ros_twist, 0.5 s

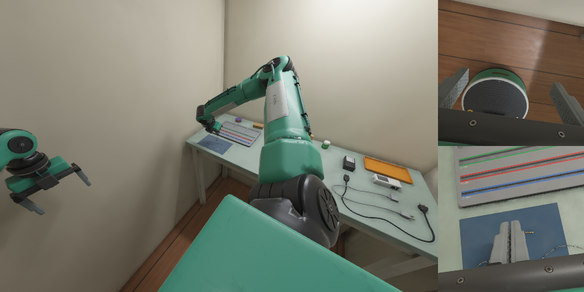R 532 -700 887, 0 -58 -81, -100 1 0, 2. L 657 -22 970, 0 0 -100, 0 -100 0, 110. Camera 103 -74 1385, 43 -65 -63, -83 -56 0

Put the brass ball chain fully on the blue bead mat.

right_twist: {linear: {x: 0.080, y: -0.001, z: -0.098}, angular: {x: 0.13, y: 0.01, z: 0.00}}
right_gripper: {position: 0.005}
left_twist: {linear: {x: 0.000, y: 0.000, z: 0.000}, angular: {x: 0.00, y: 0.00, z: 0.00}}
left_gripper: {position: 0.110}
